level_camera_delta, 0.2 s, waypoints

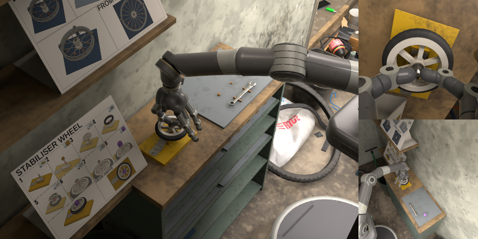R -28 1338 1241, 0 100 0, 91 0 -42, 6, tips 0 -16 158, 30 95 176, 0 13 161, -30 108 171. Camera 1424, 0 73 69, 100 0 0

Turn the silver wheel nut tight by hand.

R500500500500496500504t500497500i500500500m500503500r500500499
